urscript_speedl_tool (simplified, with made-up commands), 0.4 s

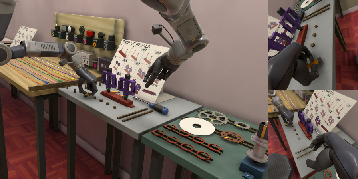R 70 212 775, -47 88 2, 4 0 100, 34, tips 15 22 124, 24 71 125, 6 72 126, -10 41 66, -21 40 59. L -195 379 1036, 1 100 0, -98 0 22, 3, tips 18 -34 106, 19 -58 108, 6 -45 63, -10 -42 56, -22 -41 51. Base. Camera 390, 3 30 95, 100 -9 0

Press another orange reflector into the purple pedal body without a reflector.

right: speedl(in_tool([0.000, 0.000, 0.000, 0.00, 0.00, 0.00]), a=5)
right: rq_move(163)
right: set_thumb([0.000, 0.000, 0.000])
right: set_index([0.000, 0.000, 0.000])
right: set_middle([0.000, 0.000, 0.000])
right: set_ring([0.000, 0.000, 0.000])
right: set_little([0.000, 0.000, 0.000])
left: speedl(in_tool([0.010, 0.011, -0.007, -0.01, 0.00, 0.67]), a=5)
left: rq_move(255)
left: set_thumb([0.000, 0.000, 0.000])
left: set_index([0.000, 0.000, 0.000])
left: set_middle([0.000, 0.000, 0.000])
left: set_ring([0.000, 0.000, 0.000])
left: set_little([0.000, 0.000, 0.000])
set_base([0.000, 0.000, 0.000])
